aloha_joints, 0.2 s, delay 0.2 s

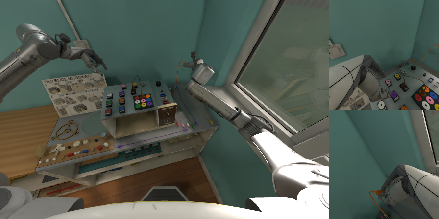R joints 45 33 -40 103 -4 -71 132, 796 -137 1151, 72 54 -43, 62 -78 5, 1, tips 17 38 134, 18 62 136, 7 48 68, -11 46 61. L joints 44 72 -23 111 80 -66 53, 667 324 1186, 0 -49 -87, -100 0 0, 22, tips 14 -24 134, 16 -77 136, 7 -47 80, -11 -43 71. Torso joints 787. Base. Head 0 49. Camera 134 2 1483, 66 0 -75, 0 -100 0
[0.765, 1.263, -0.397, 1.939, 1.404, -1.150, 0.928, 0.21, 0.014, -0.024, 0.134, 0.016, -0.077, 0.136, 0.007, -0.047, 0.080, -0.011, -0.043, 0.071, 0.785, 0.572, -0.691, 1.803, -0.067, -1.238, 2.295, 0.01, 0.017, 0.038, 0.134, 0.018, 0.062, 0.136, 0.007, 0.048, 0.068, -0.011, 0.046, 0.061, 0.787, 0.000, 0.000, 0.000, 0.001, 0.850]

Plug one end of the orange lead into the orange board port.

[0.765, 1.263, -0.397, 1.939, 1.404, -1.150, 0.928, 0.21, 0.014, -0.024, 0.134, 0.016, -0.078, 0.136, 0.007, -0.047, 0.081, -0.011, -0.044, 0.072, 0.836, 0.595, -0.642, 1.878, -0.041, -1.245, 2.299, 0.00, 0.019, 0.046, 0.132, 0.019, 0.054, 0.133, 0.007, 0.048, 0.068, -0.011, 0.046, 0.061, 0.787, 0.000, 0.000, 0.000, -0.001, 0.850]
